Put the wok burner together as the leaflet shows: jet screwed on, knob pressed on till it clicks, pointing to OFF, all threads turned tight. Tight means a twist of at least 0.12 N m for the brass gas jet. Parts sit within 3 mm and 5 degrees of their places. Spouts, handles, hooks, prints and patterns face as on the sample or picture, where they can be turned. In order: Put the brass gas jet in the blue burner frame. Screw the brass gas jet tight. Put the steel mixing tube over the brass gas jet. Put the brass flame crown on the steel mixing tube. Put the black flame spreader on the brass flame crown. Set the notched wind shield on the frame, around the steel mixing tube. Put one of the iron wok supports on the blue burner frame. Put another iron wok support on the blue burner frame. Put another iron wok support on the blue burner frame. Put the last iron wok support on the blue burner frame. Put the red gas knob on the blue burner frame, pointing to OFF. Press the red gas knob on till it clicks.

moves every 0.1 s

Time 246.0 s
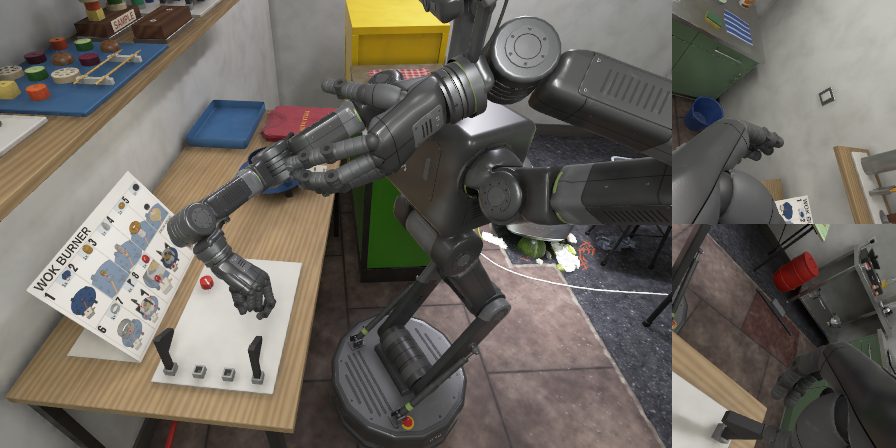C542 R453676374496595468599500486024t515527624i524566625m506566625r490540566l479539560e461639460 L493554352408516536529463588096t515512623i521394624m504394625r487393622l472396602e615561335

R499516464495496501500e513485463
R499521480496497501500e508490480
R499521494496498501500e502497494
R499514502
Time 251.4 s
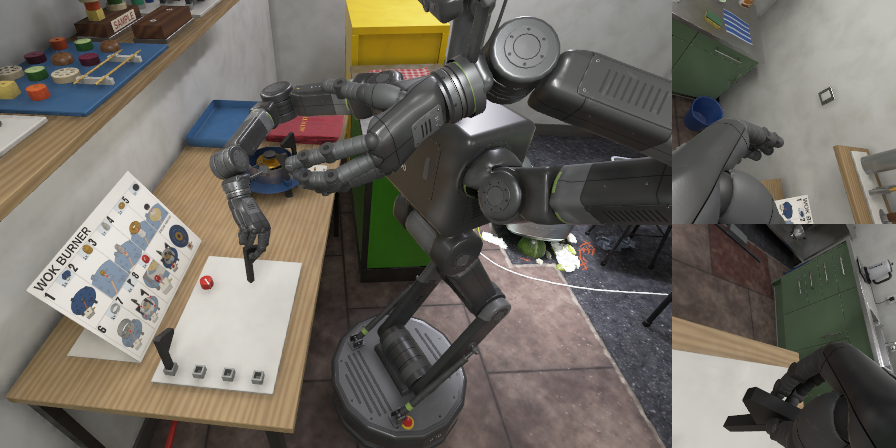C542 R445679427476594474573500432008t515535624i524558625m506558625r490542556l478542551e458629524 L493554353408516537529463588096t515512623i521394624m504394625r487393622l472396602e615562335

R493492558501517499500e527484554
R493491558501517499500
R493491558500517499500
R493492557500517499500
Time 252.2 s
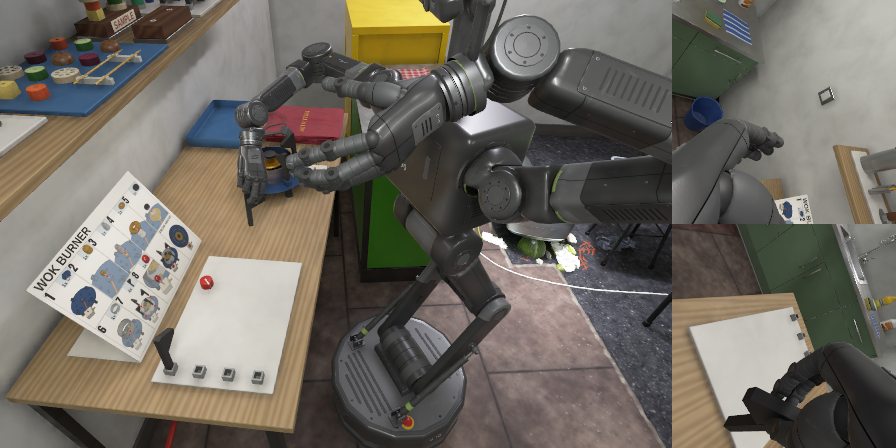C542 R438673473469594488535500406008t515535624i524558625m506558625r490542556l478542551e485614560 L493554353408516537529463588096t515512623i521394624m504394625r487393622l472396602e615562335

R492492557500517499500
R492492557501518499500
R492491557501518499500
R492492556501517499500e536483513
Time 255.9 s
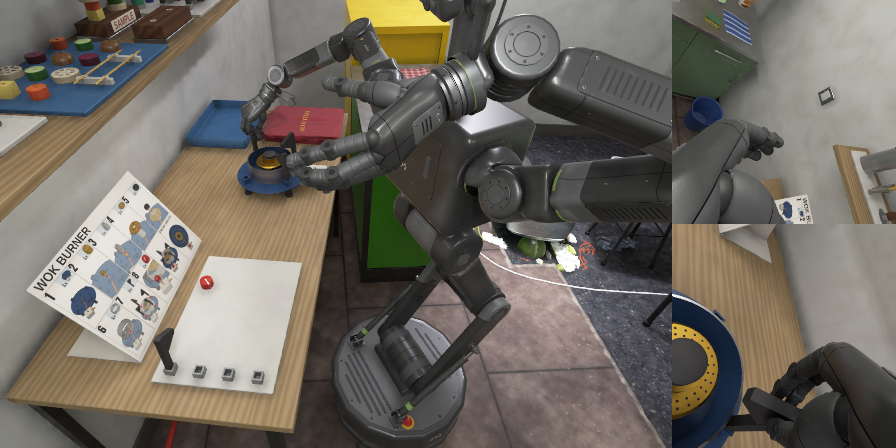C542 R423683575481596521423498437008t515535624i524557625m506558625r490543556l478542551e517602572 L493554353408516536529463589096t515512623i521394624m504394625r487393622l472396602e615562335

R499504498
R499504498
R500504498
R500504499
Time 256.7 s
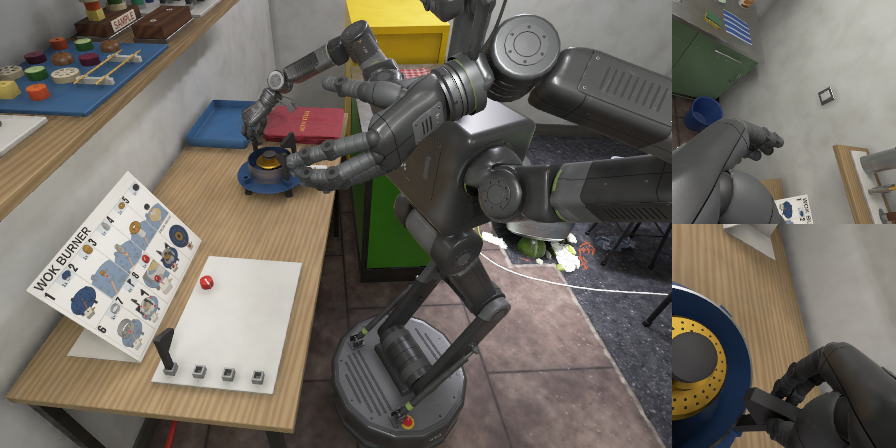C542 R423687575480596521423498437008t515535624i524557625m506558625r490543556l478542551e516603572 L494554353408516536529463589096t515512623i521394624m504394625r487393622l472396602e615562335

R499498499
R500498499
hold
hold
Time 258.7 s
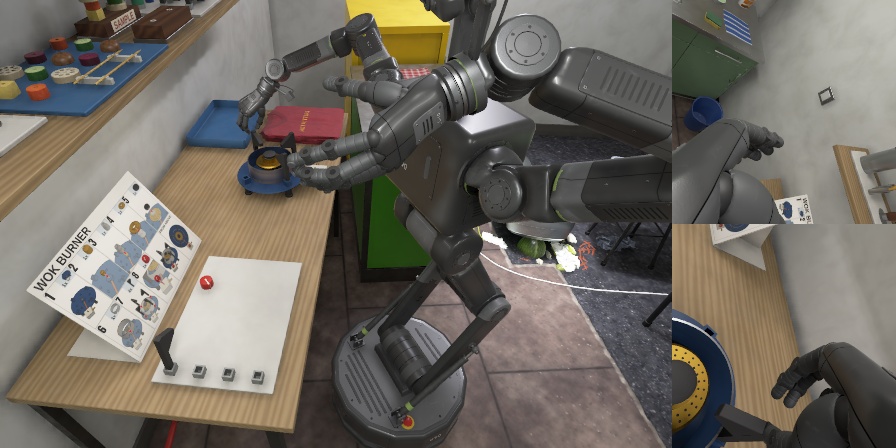C542 R422675570482596520421498438025t515527624i524567625m506566625r490540565l478540558e518598572 L494554353408516536529463589096t515512623i521394624m504394625r487393622l472396602e615562335

R492497448495507496500r500500501
R492500441495507496500l501500501
R492500440495507497500
R492500440495507497500
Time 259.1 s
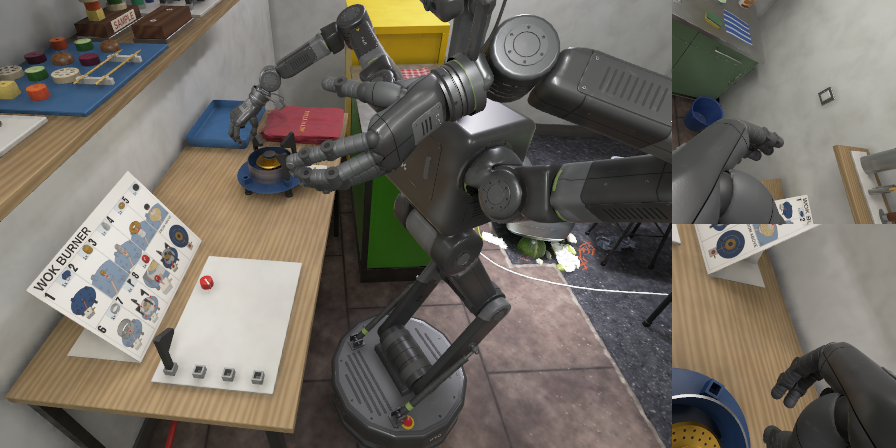C542 R420675548488598516416499446025t515527624i524567625m506566625r490540566l479539559e511591569 L493554353408516536529463589096t515512623i521394624m504394625r487393622l472396602e615561335

R492501440494507497500
R492501440494506497500
R492501440495506497500
R492500440495507497500
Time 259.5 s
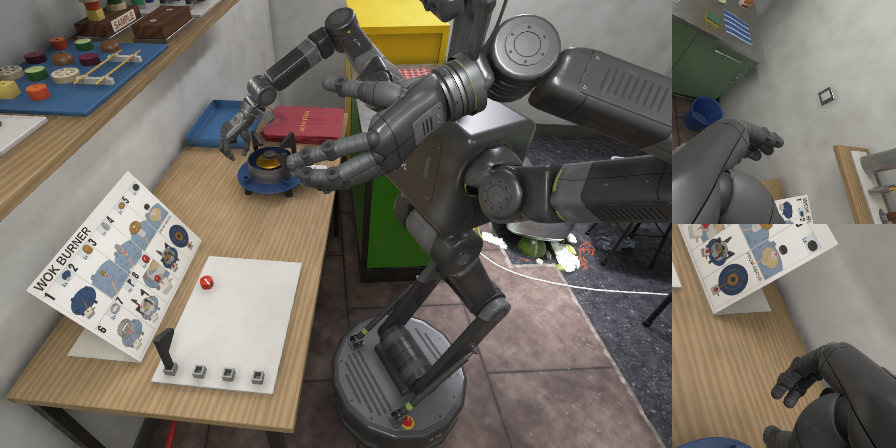C542 R417676525494599510412499453025t515527624i524567625m506566625r490540566l479539559e502595567 L494554353408516536529463589096t515512623i521394624m504394625r487393622l472396602e615562335

R492501441495507498500
R492500441495507498500
R492501441495507498500
R492500441495507498500
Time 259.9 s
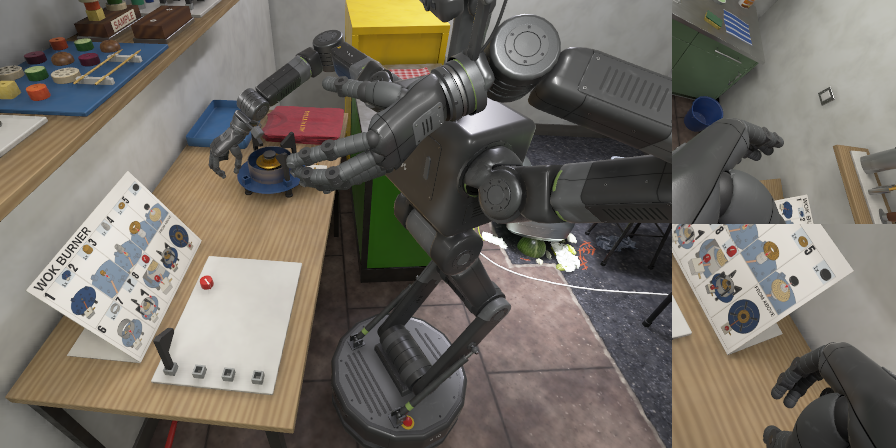C542 R415676502498600503408499461025t515527624i524567625m506566625r490540566l479539559e492610564 L494554353408516536529463589096t515512623i521394624m504394625r487393622l472396602e615562335

R492501440495506498500
R492501442495506498500
R492502441494506498500
R492501441494506498500
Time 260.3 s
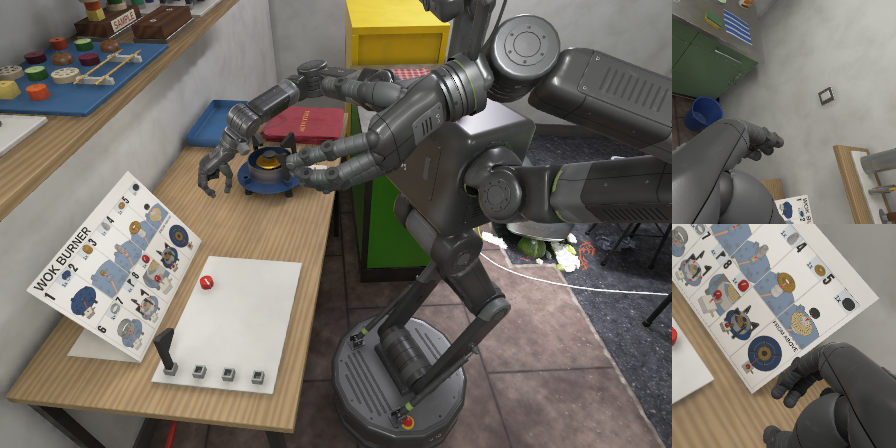C542 R412677479501600496405499470025t515527624i524567625m506566625r490540566l479539559e480627553 L493554353408516536529463589096t515512623i521394624m504394625r487393622l472396602e615562335

R493501441495506499500e470531460
R493501441495506499500e471527457
R493501442495506499500e474524455
R493501442495506499500e477523452
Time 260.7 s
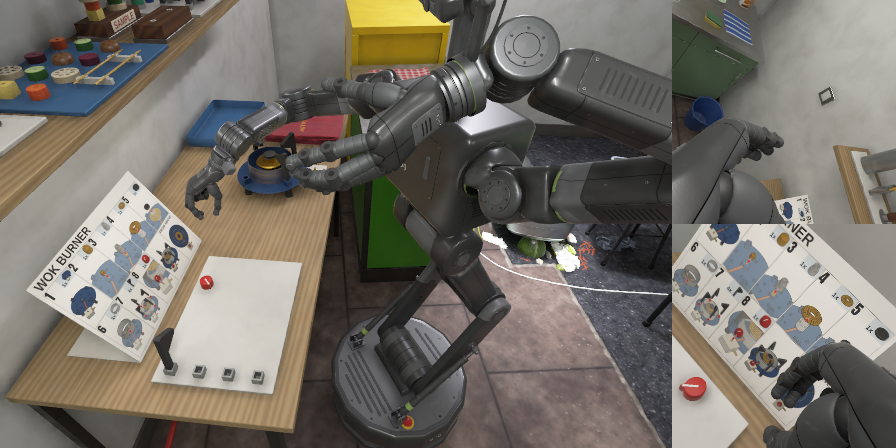C542 R410677455502599489403500478025t515527624i524567625m506566625r490540566l479539559e468639536 L493554353408516536529463589096t515512623i521394624m504394625r487393622l472396602e615562335

R494501442495506499500e480519451
R494502442494507499500
R493501442494507499500
R493501443494506500500
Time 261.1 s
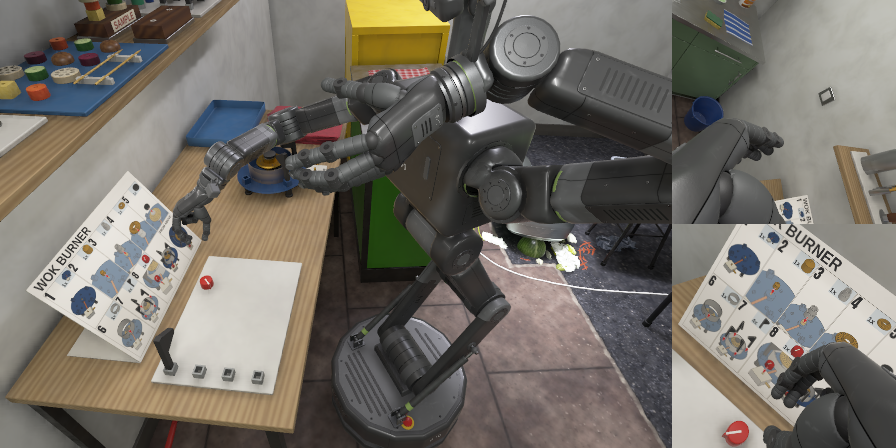C542 R407678432503598481401500487025t515527624i524567625m506566625r490540566l479539559e461645516 L493554353408516536529463589096t515512623i521394624m504394625r487393622l472396602e615561335

R494501442494506500500
R494501443495506500500
R494501442495506500500e494502445
R493501442494506500500e497499446
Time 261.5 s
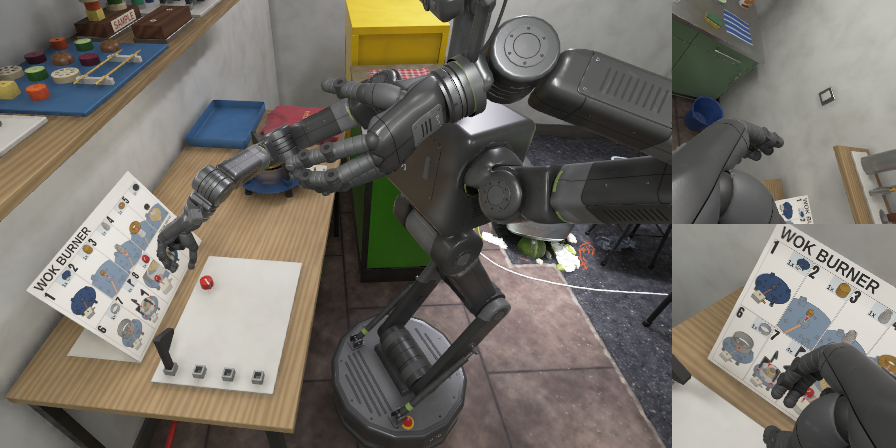C542 R405679408502597474400500495025t515527624i524567625m506566625r490540566l479539559e458648495 L493554353408516536529463589096t515512623i521394624m504394625r487393622l472396602e615561335

R494501443494507500500e500497446
R494500443493507501500e504496445
R494501446494507501500e507494447
R495503451494506501500e509492451
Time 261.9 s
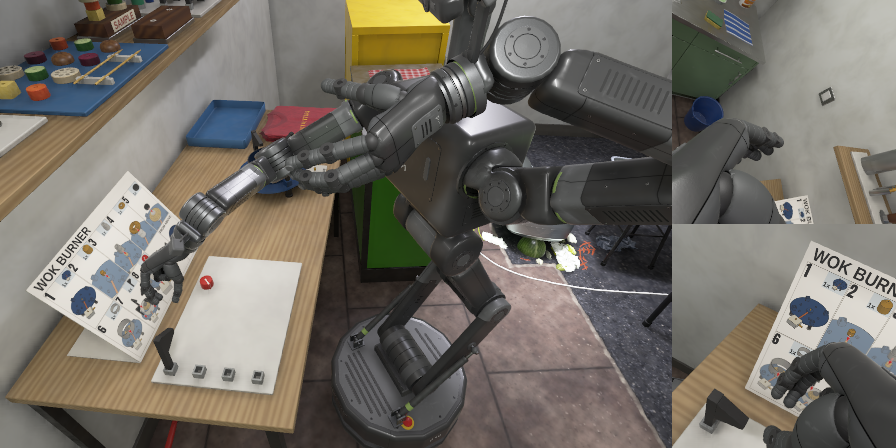C542 R402679385499594466400500504025t515527624i524567625m506566625r490540566l479539559e460646473 L493554352408516536529463588096t515512623i521394624m504394625r487393622l472396602e615562335

R496504458495506501500
R497508473496504501500
R498511486
R499509496499501500500
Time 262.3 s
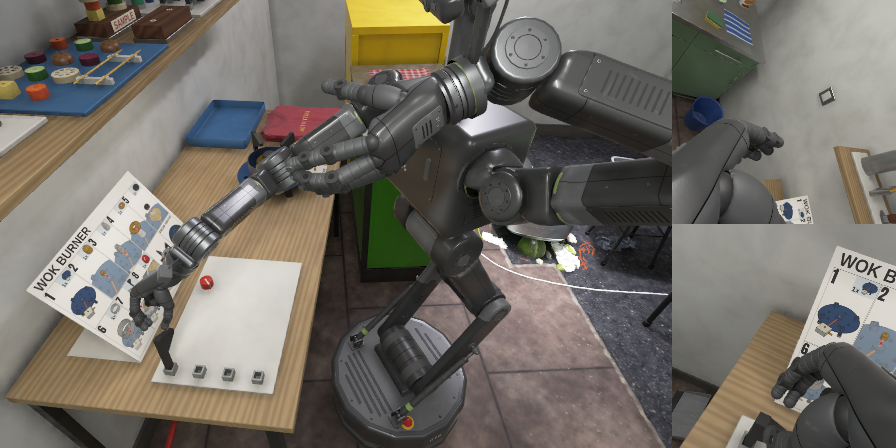C542 R401683372496592462400500509025t515527624i524567625m506566625r490540566l479539559e463644460 L493554352408516536529463588096t515512623i521394624m504394625r487393622l472396602e615561335

R500504500499501500500
hold
hold
R500498501
hold
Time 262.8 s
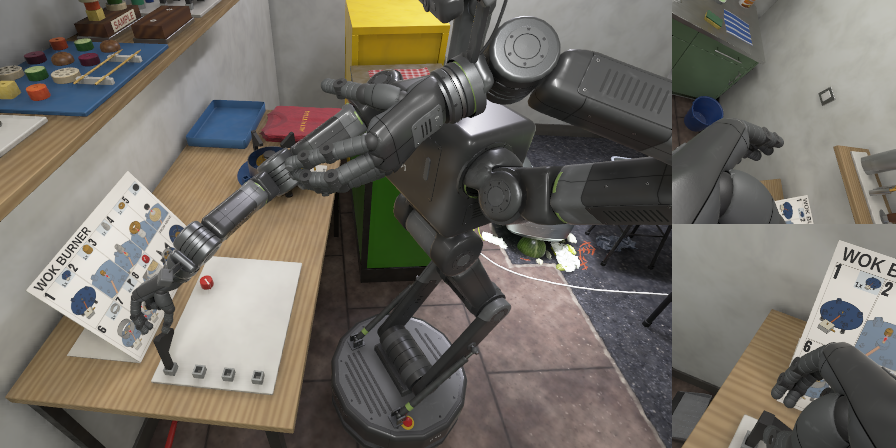C542 R401684372496592461401500510025t515527624i524567625m506566625r490540566l479539559e464645459 L493554352408516536529463588096t515512623i521394624m504394625r487393622l472396602e615561335

hold
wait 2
R500507503
R500516505
R500524505
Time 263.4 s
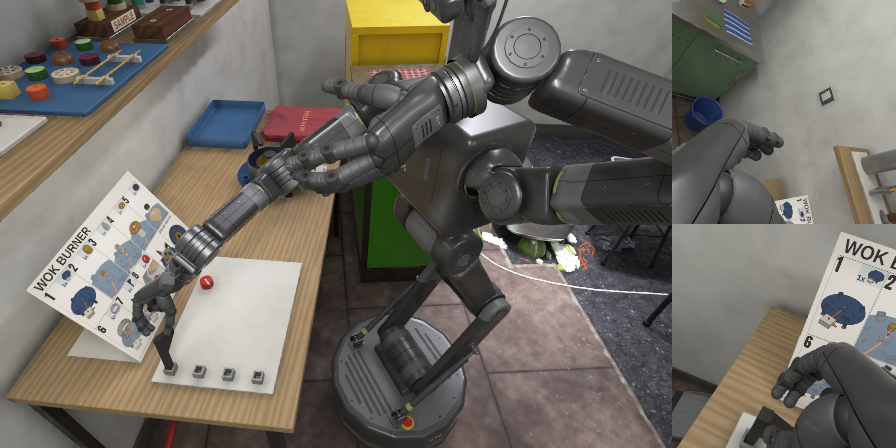C542 R401688373496592461400500510025t515527624i524567625m506566625r490540566l479539559e464646460 L493554352408516536529463588096t515512623i521394624m504394625r487393622l472396602e615561335

R500523503
R500521501
R500517501
R501510501
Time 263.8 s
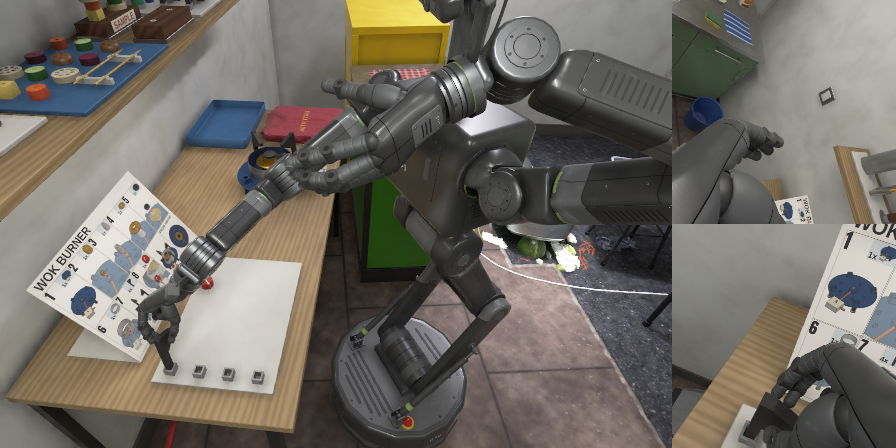C542 R401696373496592461400500510025t515527624i524567625m506566625r490540566l479539559e466649459 L493554352408516536529463588096t515512623i521394624m504394625r487393622l472396602e615561335

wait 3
R500499501
hold
Rt500505500i500495500m500495500
hold
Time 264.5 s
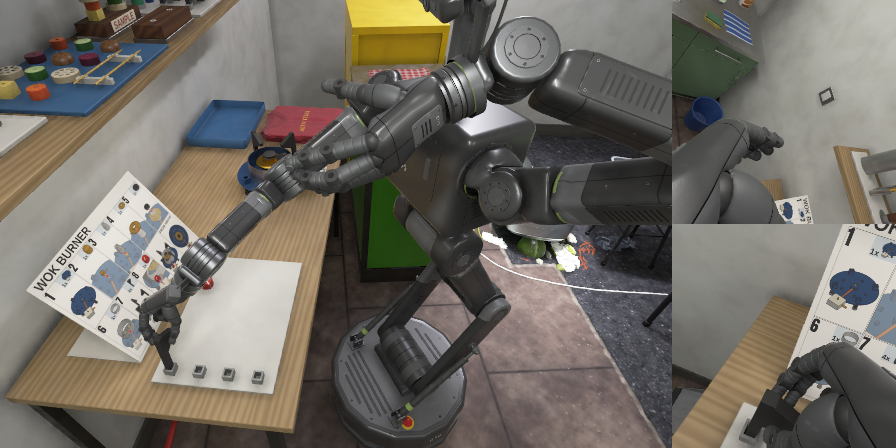C542 R401696373496592461400500510024t515527624i524567625m506566625r490540566l479539559e467649459 L493554352408516536529463588096t515512623i521394624m504394625r487393622l472396602e615561335

Rt500505500i500495500m500495500
Rt500504500i500494500m500495500
Rt500504500i500495500m500495500
Rt500504500i500494500m500495500
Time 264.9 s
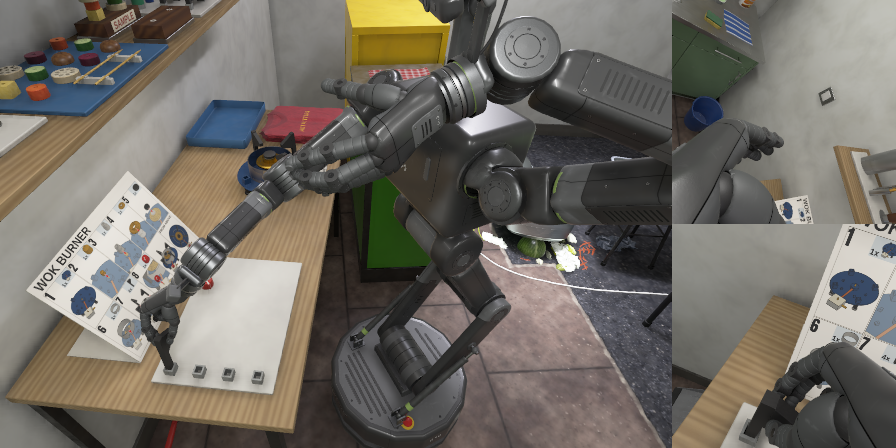C542 R401696373496592461400500510012t515532625i524559626m506559626r490540566l479539559e467649459 L493554352408516536529463588096t515512623i521394624m504394625r487393622l472396602e615561335

Rt501507498i499497499m500498499
Rt502519493i498492496m500493496r500500498l500500498
Rt504530487i497487494m499488493r500500497
Rt504531485i497484493m499486492l500500497
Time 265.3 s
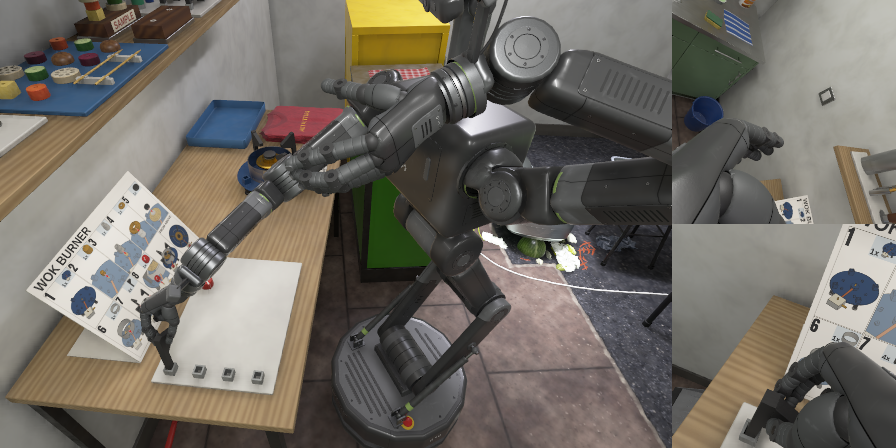C542 R401696373496592461400500510009t515535624i523558625m506558625r490540564l479539558e467649459 L493554352408516536529463588096t515512623i521394624m504394625r487393622l472396602e615561335

Ri497483493m499485492r500500497
Rt504530486r500500497l501501498
R500494502r500500497l501501498
R500487503r500500497l500501498
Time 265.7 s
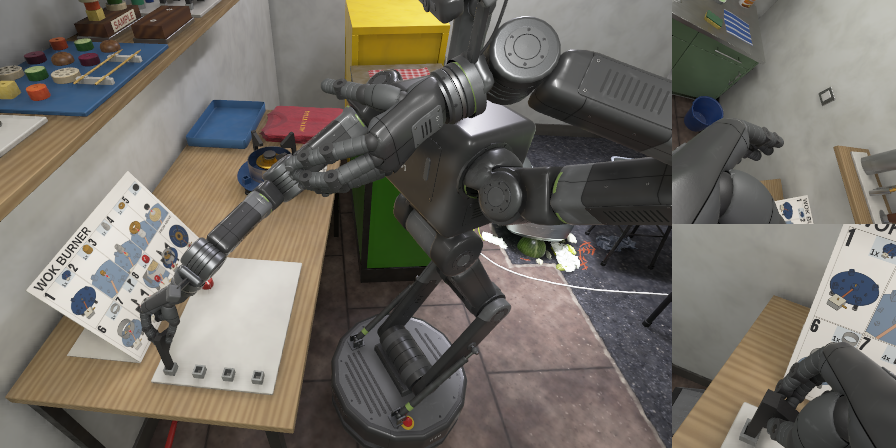C542 R401696373496592461400500510008t514535624i522558625m505558625r490540560l479540555e467649459 L493554352408516536529463588096t515512623i521394624m504394625r487393622l472396602e615561335

R500480503500501500500
R501476502r500501497l500500498
R502478509500501500500
R503481521500502500500l500501498e491501523
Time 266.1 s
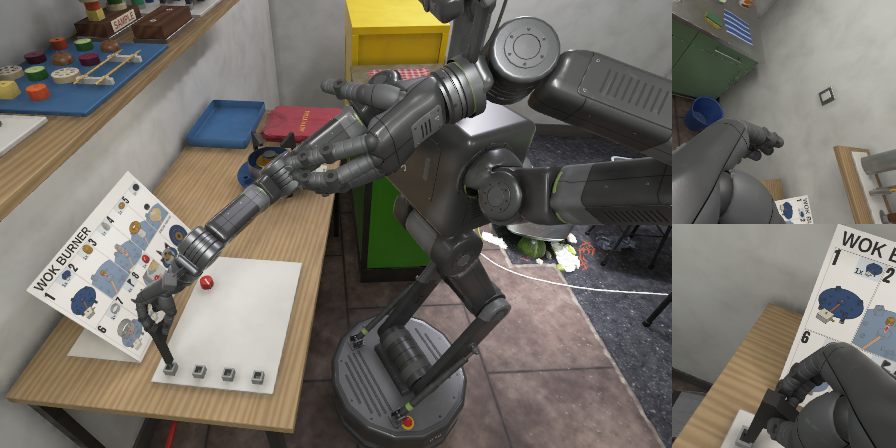C542 R401688375495592461401500511008t514535624i522558625m505558625r491541557l479540553e465648461 L493554352408516536529463588096t515512623i521394624m504394625r487393622l472396602e615561335

R505487536500504500500e490507536
R507490547501506500500r499501499l500501499
R508492555501508499500
R508492559501509499500
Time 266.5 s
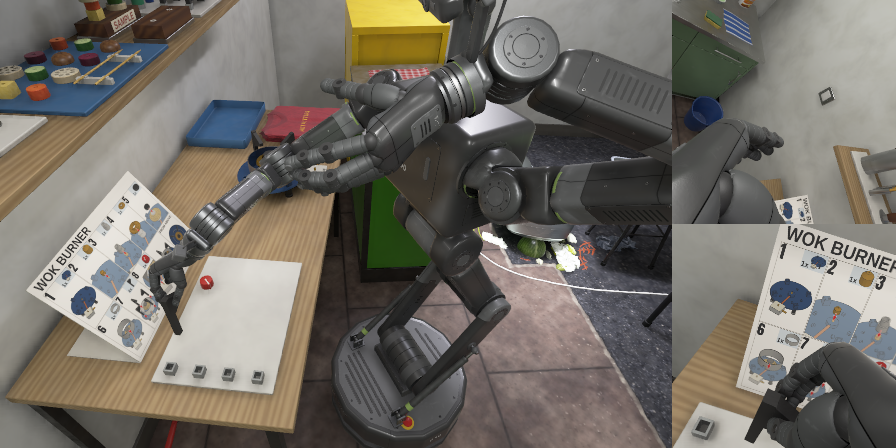C542 R403685393492592463402500520008t514535624i522558625m505558625r490542556l478542552e462651477 L493554353408516537529463588096t515512623i521394624m504394625r487393622l472396602e615561335

R508494561501508500500t504530486r500502499l500500499
R508494561501508500500e502506552
R508494561501507499500e503502552
R508494562501508499500e506500552
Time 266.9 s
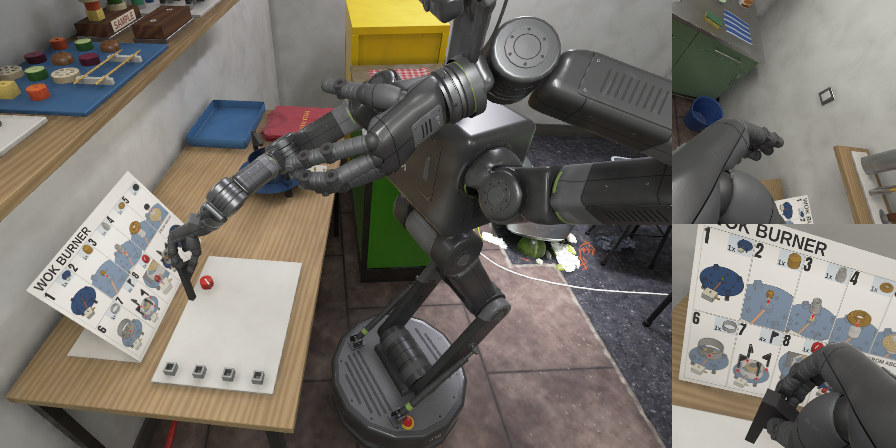C542 R406683417489593465405500530008t514535624i522558625m505558625r490543556l478542551e462654497 L493554352408516537529463588096t515512623i521394624m504394625r487393622l472396602e615562335

R508494562501508499500e509499551
R508494561501508499500e511497550
R508494561500508499500e512494550
R508494561501507500500e514491550
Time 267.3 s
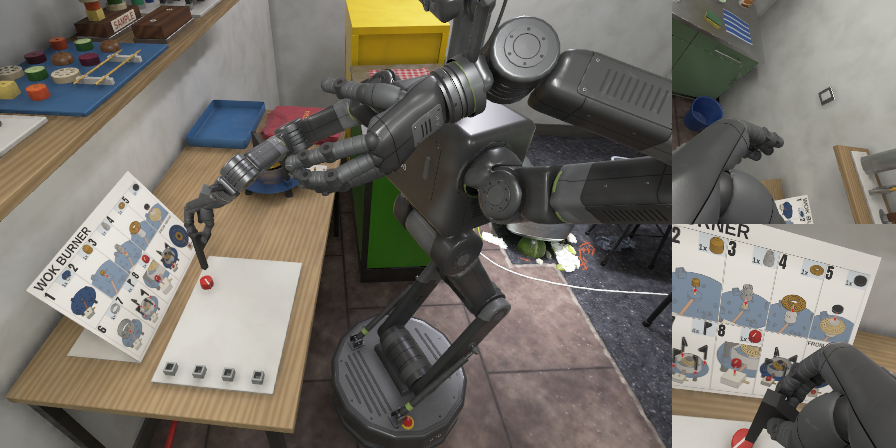C542 R409681441485593467409500541008t514535624i522558625m505558625r490543556l478542551e466653516 L493554353408516537529463588096t515512623i521394624m504394625r487393622l472396602e615562335

R508493561501507500500e516487549
R508493561501508499500e518484548
R508494561501508499500e521480548
R508495559501508499500e522475547
